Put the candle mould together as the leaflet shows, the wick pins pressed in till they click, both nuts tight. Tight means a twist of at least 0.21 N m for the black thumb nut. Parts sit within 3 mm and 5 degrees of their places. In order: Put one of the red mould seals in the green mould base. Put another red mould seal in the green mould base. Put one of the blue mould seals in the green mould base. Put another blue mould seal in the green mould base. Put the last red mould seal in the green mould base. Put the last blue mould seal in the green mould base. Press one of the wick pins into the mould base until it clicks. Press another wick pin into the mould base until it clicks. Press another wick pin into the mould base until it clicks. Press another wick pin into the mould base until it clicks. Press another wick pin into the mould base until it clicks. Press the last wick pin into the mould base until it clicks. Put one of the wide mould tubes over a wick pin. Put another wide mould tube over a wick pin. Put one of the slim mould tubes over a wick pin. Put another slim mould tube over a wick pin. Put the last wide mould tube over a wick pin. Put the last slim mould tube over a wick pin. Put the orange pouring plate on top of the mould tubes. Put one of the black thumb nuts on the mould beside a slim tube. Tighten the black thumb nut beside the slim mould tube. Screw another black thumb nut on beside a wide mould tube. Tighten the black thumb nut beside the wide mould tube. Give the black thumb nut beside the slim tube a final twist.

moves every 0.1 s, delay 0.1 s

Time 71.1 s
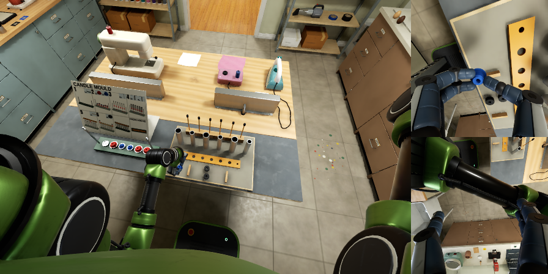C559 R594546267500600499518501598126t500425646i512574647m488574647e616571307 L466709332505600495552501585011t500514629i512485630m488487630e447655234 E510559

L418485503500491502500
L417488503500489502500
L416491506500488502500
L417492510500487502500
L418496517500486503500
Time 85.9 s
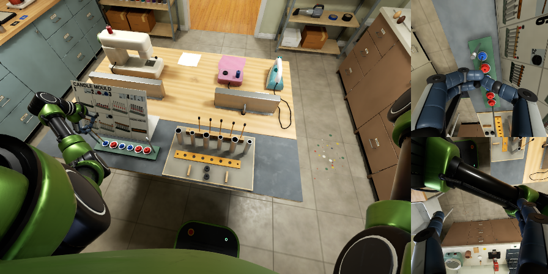C559 R594546266500600499518501598126t500425646i512574647m488574647e617571307 L357685373500600492547507588000t500508629i512498627m488489631e407635299 E510559

hold
L500503498
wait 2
L500502498t500497499m500507496
Lt500499500i500501500m500501500
L500501498t500501500i500499500m500499500
L500500498t500503500i500497500m500498500
L500495498t500504500i500495500m500497500
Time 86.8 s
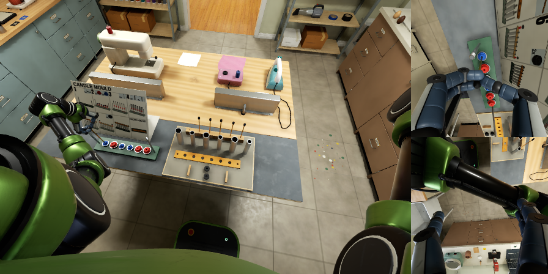C559 R594546266500600499518501598126t500425646i512574647m488574647e616571307 L357685374500600493547507588000t500509629i512498628m488487631e407635299 E510559

L500488498t500508500i500489501m500493500
L501479499t500511500i500487502m500491500
L504473499t500508500i500489502m500496499
L514472501t500503500i500493502m500499500
L525473503500501500500
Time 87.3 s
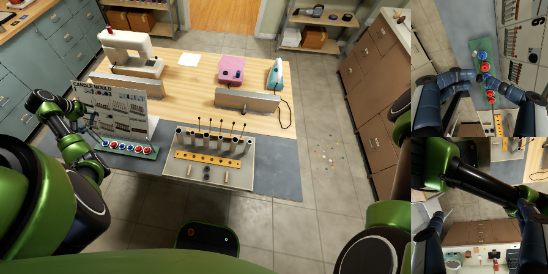C559 R594546266500600499518501598126t500425646i512574647m488574647e617571307 L357680373500600492547507588021t500520629i512485629m488479631e407635299 E510559

L540477505500502500500i500498501m500501500
L552481507500503500500
L564485508501504500500
L572488509501504499500
L577491510501505499500
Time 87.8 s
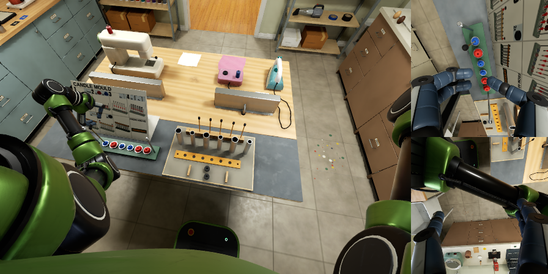C559 R594546266500600499518501598126t500425646i512574647m488574647e617571307 L371671376499600493549507587022t500520629i512482630m488480631e415639298 E510559

L578492509501505499500
L578494508501506500500
L578495507501505500500
L579498507501505499500
L579500507502505499500
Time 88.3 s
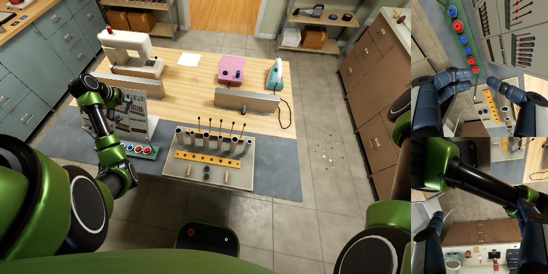C559 R594546266500600499518501598126t500425646i512574647m488574647e617571307 L407668380498600495556505582022t500520629i512481630m488480631e430645296 E510559

L578503509502506499500
L578506509502505499500
L578508510501505499500
L578509509501505499500
L578509510501505499500
